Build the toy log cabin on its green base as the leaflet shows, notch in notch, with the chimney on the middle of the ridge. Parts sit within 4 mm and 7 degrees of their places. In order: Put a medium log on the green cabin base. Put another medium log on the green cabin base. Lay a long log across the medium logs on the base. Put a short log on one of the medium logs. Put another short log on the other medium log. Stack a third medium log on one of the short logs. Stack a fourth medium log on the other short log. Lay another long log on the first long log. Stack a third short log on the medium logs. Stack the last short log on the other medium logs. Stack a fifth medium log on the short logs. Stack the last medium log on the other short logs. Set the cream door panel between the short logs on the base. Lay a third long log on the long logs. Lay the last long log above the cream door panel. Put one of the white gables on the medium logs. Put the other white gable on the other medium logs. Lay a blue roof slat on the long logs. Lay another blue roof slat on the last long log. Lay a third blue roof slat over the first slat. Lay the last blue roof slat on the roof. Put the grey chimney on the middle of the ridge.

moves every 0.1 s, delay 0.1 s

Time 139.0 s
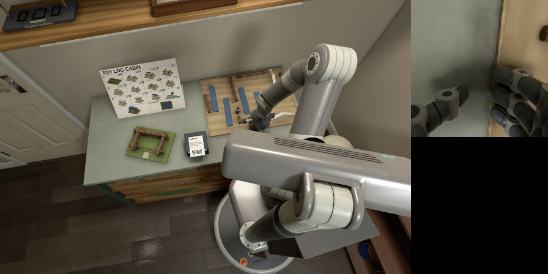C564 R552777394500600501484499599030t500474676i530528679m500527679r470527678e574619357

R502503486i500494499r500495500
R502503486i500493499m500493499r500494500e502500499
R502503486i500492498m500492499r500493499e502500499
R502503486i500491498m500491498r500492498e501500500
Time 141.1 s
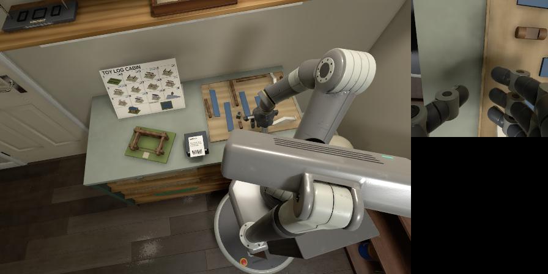C564 R553764390500600500484500599026t500474676i530523678m500523678r470523678e576610343

R487486517499484500500t500495500i500505500m500505500r500505500
R481488525499476499500
R477494530498470499500e506514521
R476498532498467499500e507518526
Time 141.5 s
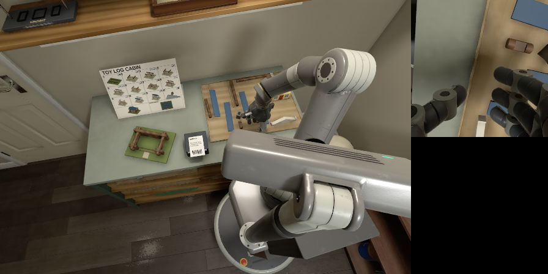C564 R548760396501600499463501593034t500470676i530527678m500527678r470527678e576611345

R477499531499466499500
R476500530499467499500
R476501530499469499500
R477504529500472499500
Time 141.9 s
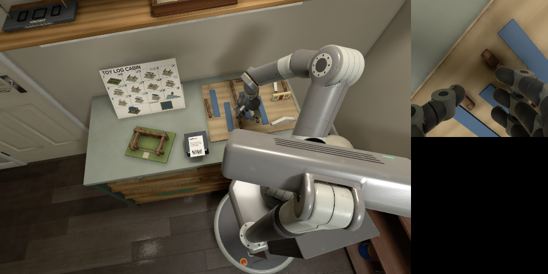C564 R537759410503600497422504562036t500469676i530528678m500528678r470528678e577620357

R479506526500478499500
R486511516500487499500
R494514507
R499510502
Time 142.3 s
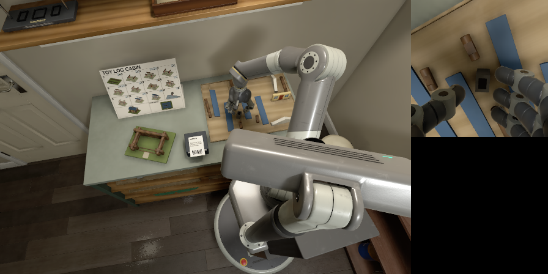C564 R528762420506600497406506532036t500469676i530528678m500528678r470528678e574628367

hold
hold
hold
R501510500
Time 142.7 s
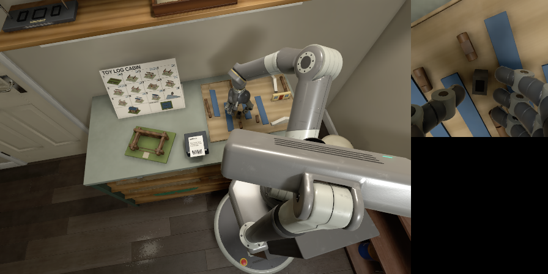C564 R528765421506600498406506532036t500469676i530528678m500528678r470528678e573629368

R502520501e503512510
R501523501
R501520500
R500511499
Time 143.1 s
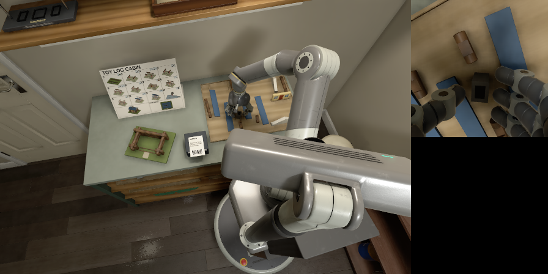C564 R528770421506600498406506532036t500469676i530528678m500528678r470528678e573634372

hold
hold
Rt500505500i500495500m500495500r500495500
Rt500506500
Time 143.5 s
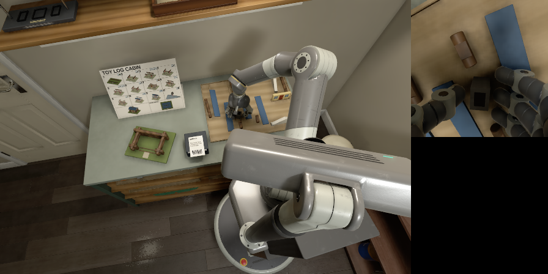C564 R528774421506600498406506532036t500469676i530528678m500528678r470528678e573635373

Rt500506500i500495500m500495500r500495500
Rt500506500i500495500m500495500r500495500
Rt500503499i500499500m500499500r500499500
Rt500506498i500497499m500496499r500497499
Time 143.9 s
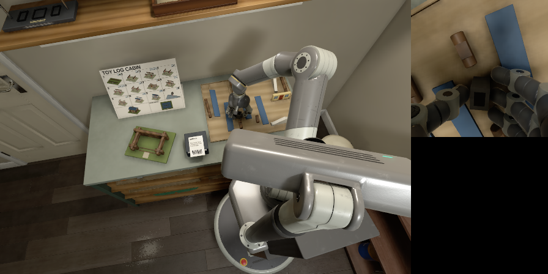C564 R528774421506600498406506532024t500475676i530523678m500523678r470523678e573635373

Rt500510496i500495498m500494498r500495498
Rt500511496i500494498m500493498r500494498
Rt500509497m500492498
Rm500491497
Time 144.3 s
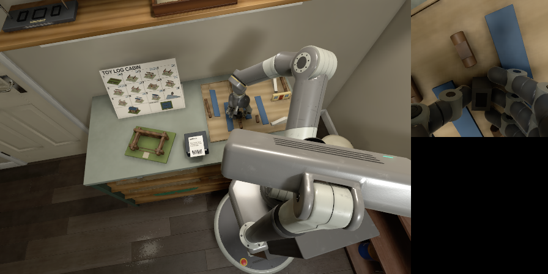C564 R528774421506600498406506532019t500480675i530518677m500523678r470518677e573635373

Ri500498500m500489497r500498500
Rt500506498
hold
R499498500t500505499m500490497
R497487498t500504499i500501500m500492497r500501500
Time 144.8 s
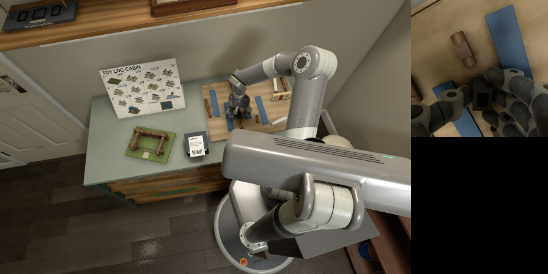C564 R528774421506600498406506532019t500481674i530515676m500523679r470515676e573635373

R493476494t500503499
R479476483i500501501m500492498r500501501
R464482471t500503500i500501501m500491498r500501501
R456491466e479489493
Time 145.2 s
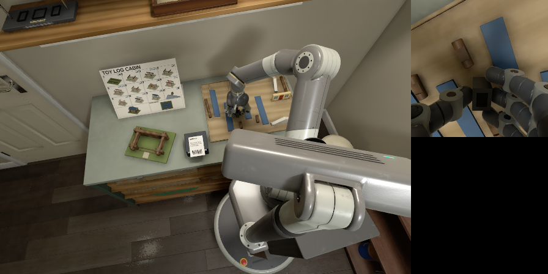C564 R524766417506600498406506532020t500480675i530516676m500523678r470516676e571629369

R457498465e478494498
R463502469m500493498e479497501
R469505476t500503499i500501500m500494498r500501500
R480510484t500502499m500495498
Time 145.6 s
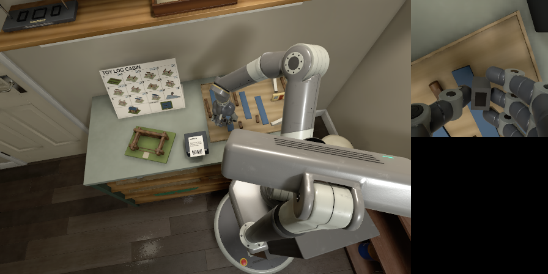C564 R506764402506600498406506532020t500479676i530516677m500522679r470516677e561626367

R491513492t500501499i500502500r500502500
R497509497m500496499
hold
Rt500504499i500499500m500494498r500499500
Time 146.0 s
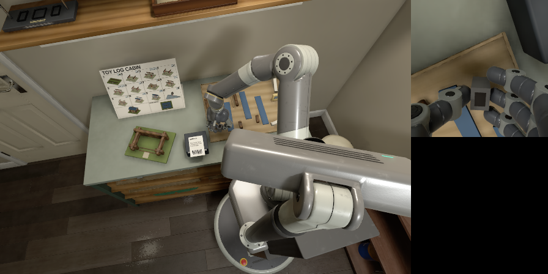C564 R500769397506600498406506533021t500478676i530518677m500522678r470518677e556628369

Rt500506499i500498500m500493498r500498500
R500502500500500501500t500507498
R500509500501500503500t500506498m500493498
R501515500502500505500t500504499m500494498
